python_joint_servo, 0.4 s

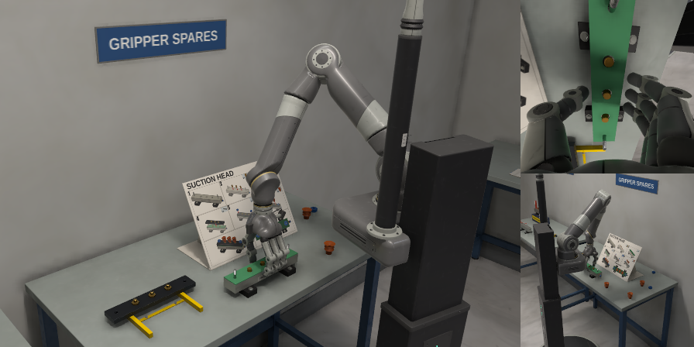R joints -13 46 40 129 -70 35 -103, 309 301 913, -5 -1 -100, -96 -27 5, 64, tips 0 -45 176, 30 42 178, 0 43 178, -30 43 178. Torso joints 888. Base. Camera -958 1033 1799, 81 -46 -37, -48 -88 3
arm.servo_j([-0.226, 0.798, 0.693, 2.246, -1.220, 0.604, -1.797])
arm.gripper.move(0.064)
arm.move_thumb(0.000, -0.045, 0.176)
arm.move_index(0.030, 0.042, 0.178)
arm.move_middle(0.000, 0.043, 0.178)
arm.move_ring(-0.030, 0.043, 0.178)
torso.move(0.888)
base.move(0.000, 0.000, 0.000)

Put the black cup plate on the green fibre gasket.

arm.servo_j([-0.192, 0.763, 0.736, 2.258, -1.179, 0.633, -1.842])
arm.gripper.move(0.068)
arm.move_thumb(0.000, -0.048, 0.176)
arm.move_index(0.030, 0.044, 0.178)
arm.move_middle(0.000, 0.045, 0.178)
arm.move_ring(-0.030, 0.045, 0.178)
